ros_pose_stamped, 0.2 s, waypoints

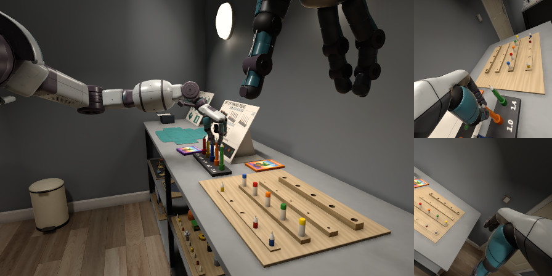R 545 -408 406, 0 0 -100, 100 0 0, 119, tips 21 -14 152, 30 130 154, 6 130 155. L 777 375 129, 8 -5 -100, -66 75 -9, 0, tips 22 -43 153, 25 -69 155, 9 -56 79. Base. Camera 323 -657 415, 36 90 -23, 93 -37 -2
right_pose: {position: {x: 0.5453, y: -0.4082, z: 0.4057}, orientation: {x: 0.708, y: 0.707, z: 0.001, w: 0.001}}
right_gripper: {position: 0.1190}
right_thumb: {thumb_x: 0.0213, thumb_y: -0.0135, thumb_z: 0.1519}
right_index: {index_x: 0.0300, index_y: 0.1296, index_z: 0.1536}
right_middle: {middle_x: 0.0057, middle_y: 0.1303, middle_z: 0.1545}
left_pose: {position: {x: 0.7775, y: 0.3749, z: 0.1289}, orientation: {x: -0.351, y: 0.935, z: -0.038, w: 0.029}}
left_gripper: {position: 0.0000}
left_thumb: {thumb_x: 0.0219, thumb_y: -0.0427, thumb_z: 0.1532}
left_index: {index_x: 0.0245, index_y: -0.0690, index_z: 0.1550}
left_middle: {middle_x: 0.0090, middle_y: -0.0557, middle_z: 0.0788}
base: {forward: 0.0000, left: 0.0000, turn_left: 0.000}

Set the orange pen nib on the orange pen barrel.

right_pose: {position: {x: 0.5458, y: -0.4080, z: 0.4057}, orientation: {x: 0.708, y: 0.707, z: 0.001, w: 0.000}}
left_pose: {position: {x: 0.7774, y: 0.3752, z: 0.1261}, orientation: {x: -0.351, y: 0.935, z: -0.037, w: 0.029}}
left_thumb: {thumb_x: 0.0229, thumb_y: -0.0467, thumb_z: 0.1522}
left_index: {index_x: 0.0255, index_y: -0.0650, index_z: 0.1540}
left_middle: {middle_x: 0.0090, middle_y: -0.0558, middle_z: 0.0798}
base: {forward: 0.0000, left: -0.0001, turn_left: 0.000}
